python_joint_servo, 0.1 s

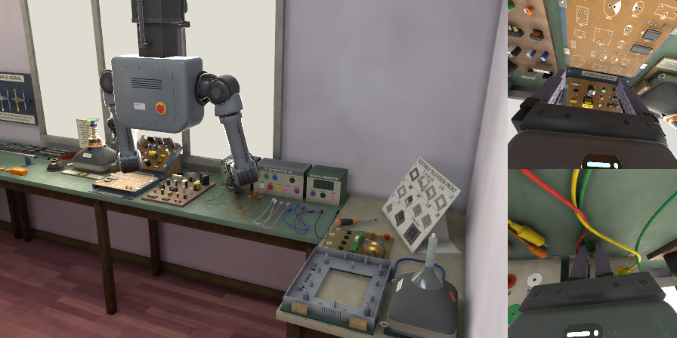R joints 2 16 -35 88 -2 -49 25, 483 -103 20, 53 15 -83, -28 96 0, 15. L joints -5 -10 33 124 53 -100 -87, 337 439 184, 39 -1 -92, 2 100 0, 94. Torso joints 529. Base. Camera -1499 -1006 887, 87 36 -33, 38 -92 0
right.servo_j([0.029, 0.277, -0.606, 1.544, -0.030, -0.859, 0.436])
right.gripper.move(0.015)
left.servo_j([-0.085, -0.173, 0.582, 2.167, 0.917, -1.744, -1.519])
left.gripper.move(0.094)
torso.move(0.529)
base.move(0.000, 0.000, 0.000)

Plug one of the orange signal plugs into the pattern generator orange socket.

right.servo_j([0.029, 0.275, -0.603, 1.541, -0.036, -0.858, 0.438])
right.gripper.move(0.000)
left.servo_j([-0.085, -0.171, 0.583, 2.167, 0.917, -1.745, -1.519])
